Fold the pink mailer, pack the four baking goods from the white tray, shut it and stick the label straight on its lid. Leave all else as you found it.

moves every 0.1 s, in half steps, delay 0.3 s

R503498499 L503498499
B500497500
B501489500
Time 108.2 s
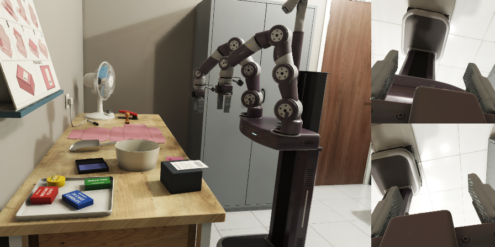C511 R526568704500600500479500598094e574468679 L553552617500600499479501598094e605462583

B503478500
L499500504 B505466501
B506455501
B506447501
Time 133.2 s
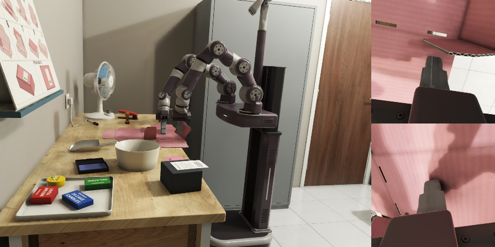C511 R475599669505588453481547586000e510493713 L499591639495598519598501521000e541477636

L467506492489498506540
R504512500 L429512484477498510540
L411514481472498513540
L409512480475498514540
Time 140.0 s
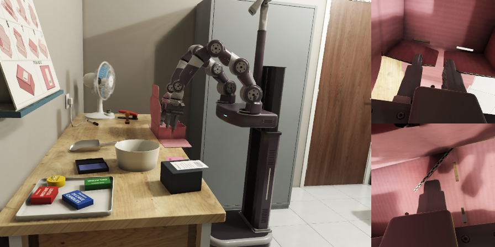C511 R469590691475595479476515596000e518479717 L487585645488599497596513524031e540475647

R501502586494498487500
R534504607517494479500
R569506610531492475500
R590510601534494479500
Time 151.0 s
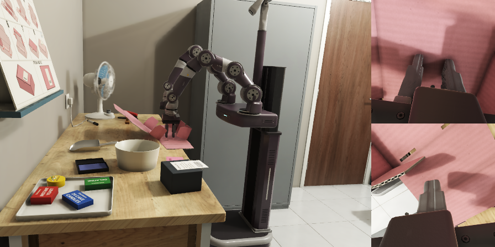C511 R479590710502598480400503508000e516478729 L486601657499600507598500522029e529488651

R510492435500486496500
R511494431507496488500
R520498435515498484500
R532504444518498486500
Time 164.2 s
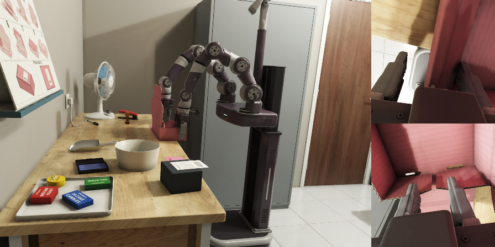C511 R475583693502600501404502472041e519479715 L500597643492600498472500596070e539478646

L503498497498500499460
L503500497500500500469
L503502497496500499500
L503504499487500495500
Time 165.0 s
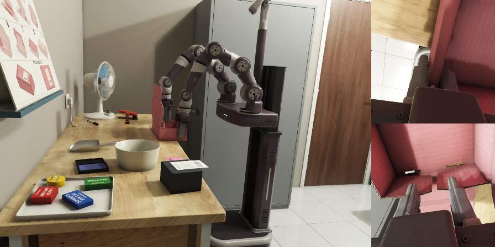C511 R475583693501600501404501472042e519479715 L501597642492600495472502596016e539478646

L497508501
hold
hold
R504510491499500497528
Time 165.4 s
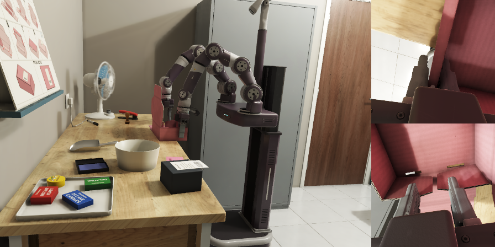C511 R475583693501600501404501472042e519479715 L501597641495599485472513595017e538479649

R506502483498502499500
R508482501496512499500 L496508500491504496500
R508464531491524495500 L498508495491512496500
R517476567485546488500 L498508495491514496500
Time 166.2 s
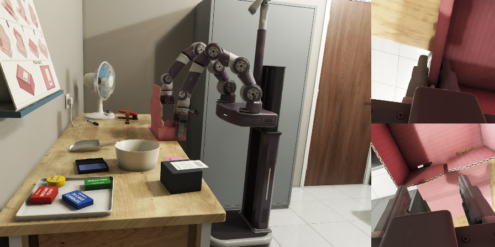C511 R479580701506600492400506495070e522474720 L499597641494599485476513596017e538479649

R501498498 L507508494491506495500
hold
hold
hold
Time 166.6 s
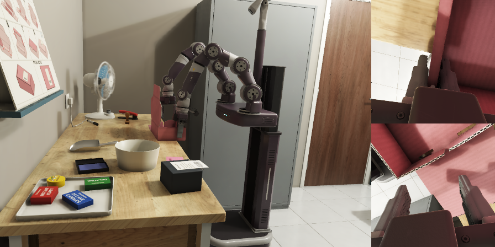C511 R480581706508599488401509508070e521474726 L499597641493599486477513597017e538479649

hold
hold
R502498501
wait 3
R506474513497512497500
R509456531491526495500
R517482558485546490500 L510506495489508494500
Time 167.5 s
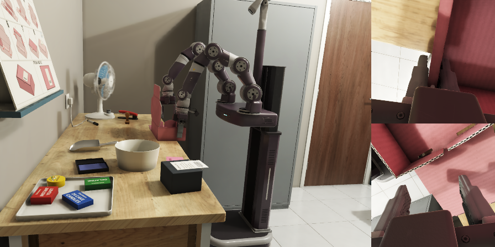C511 R480581706508599488401509508070e521474726 L499597641493599486478513597017e538479649

R522526577480564484500 L512506496489510494500
R523552586477574481500 L512506496489510494500
R522556590477576481500 L510506495491508495500
R520556589477576481500 L510506495491508495500
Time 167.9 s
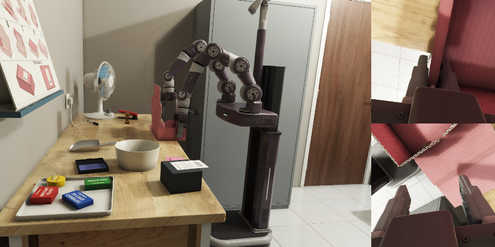C511 R483577714509597478406516530070e522471736 L499597641493599485480513597017e538479649

R516556587479576481500
R501556586479572481500
R488560581480568484500
R485572563485554488500
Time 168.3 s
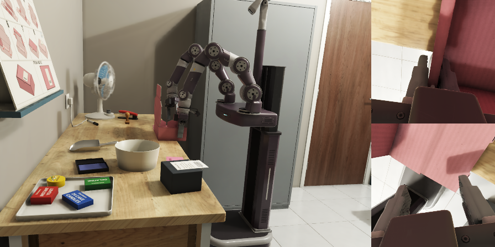C511 R486589733505590457438537570070e517479754 L500597641492599486482512598017e539479648

R486580536490538492500
R490580498495520496500
R493570467
R499538452
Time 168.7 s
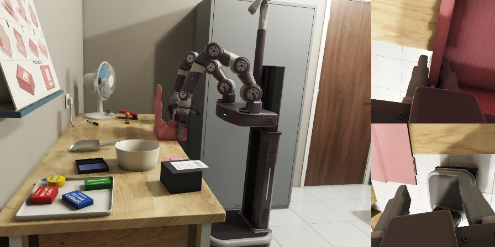C511 R484603748493583445477552582070e512493770 L500597641492599486483512598017e539479648

R503502454
R501462468502498501500
R499436480
R491422484503496497500
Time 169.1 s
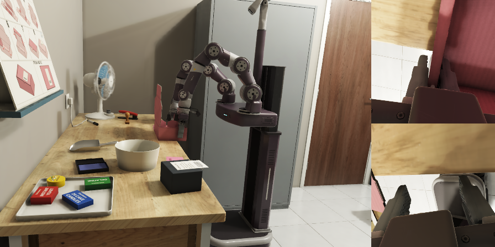C511 R483615743490583445483554583069e508501766 L500597641492599486483513598017e539479648

R486422480504496495500
R487426473508496497500
R491430467510496497500
R498432461512494496500
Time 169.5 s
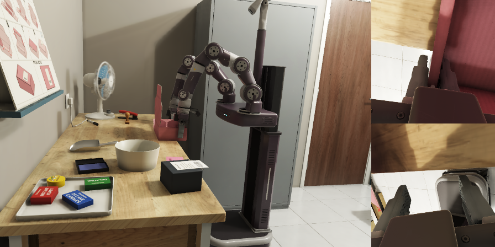C511 R482602738492584446482553583070e512488761 L500597641492599486483513598017e539479648

R504434456514496497500
R507438453515498499500
R510442450517498500500
R514448447521498502500
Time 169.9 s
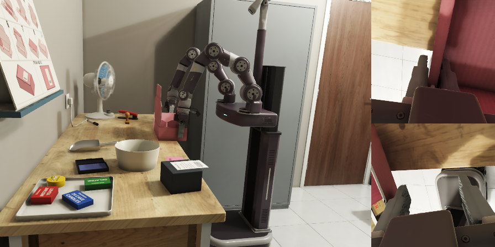C511 R480588732496588452481546587070e518476751 L500597641492599486483513598017e539479648

R514454441522498504500
R515460437521500506500
R514466435522500504500
R515476433521500502500
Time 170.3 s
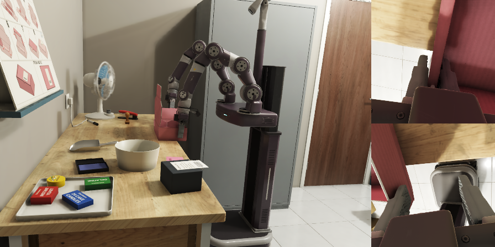C511 R482578723495593463480535591070e525468743 L500597641492599486483513598017e539479649

R516486429520500499500
R516500429518500498500
R517516432515500499500
R513538443513500501500
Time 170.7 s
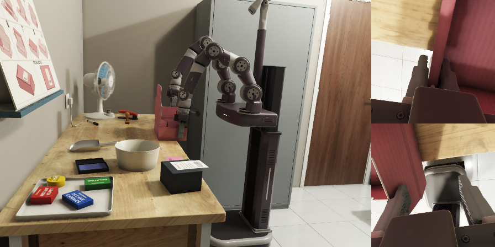C511 R485571709492597479479519596070e533463732 L500597641492599486483513598017e539479649

R510556457512500502500
R502570477510500502500
R497574497508500501500
R495576513506500502500
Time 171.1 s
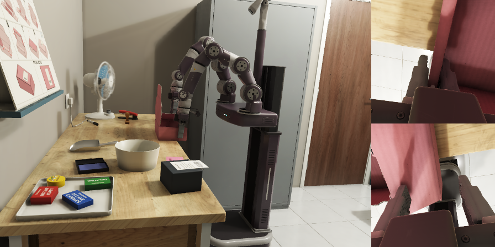C511 R488574696493599491479507598070e533465721 L500597640492599486483513598017e539479648

R497570520
R501546515
R501518509
hold
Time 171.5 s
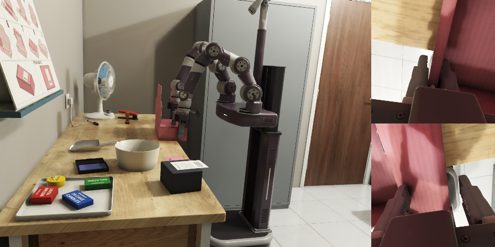C511 R487591694491600498479500598070e523477713 L500597640492599486483513598017e539479649

hold
R501498503500502500460
R502498505500506500460
R502498505500504500460
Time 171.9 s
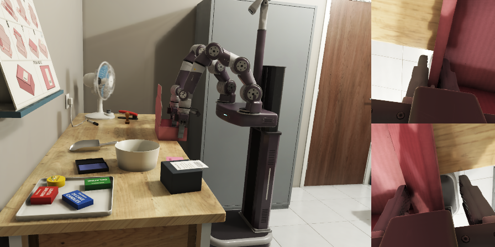C511 R487595695491600498479500598070e522478713 L500597640492599486483513598017e539479648

R500498504502502501469
hold
R499500502504500500500
R500502500513500501500
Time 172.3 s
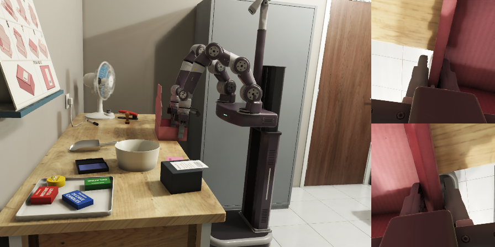C511 R487595695491600498482501598027e522478713 L500597641492599486483513598017e539479649

R500504500522500504500
R500506500528498506500
R500508500528498506500
R500508496522500504500
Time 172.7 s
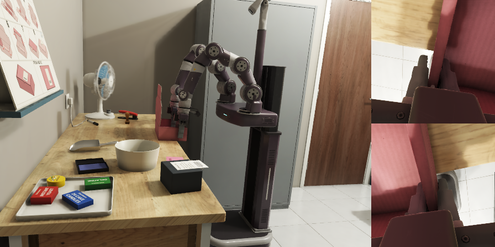C511 R487595697492600499482500598016e522478713 L500597640493599486483513598017e538479648

hold
hold
hold
R500508494506498500522 L502504501491504495523
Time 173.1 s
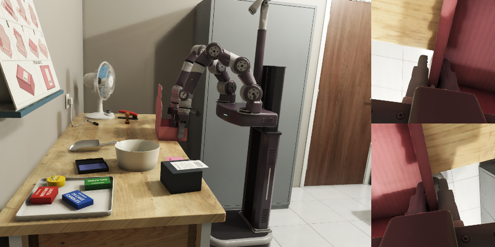C511 R487595698488599512482486597018e523479709 L500597640492599486483513598017e539479648

hold
hold
hold
hold
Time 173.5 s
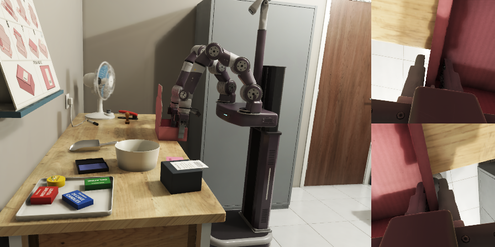C511 R487595697488599511482487597017e523479709 L501598640493599485484514598039e538479648

hold
R500500500
hold
R504488500496500499500 L504490501506498502500
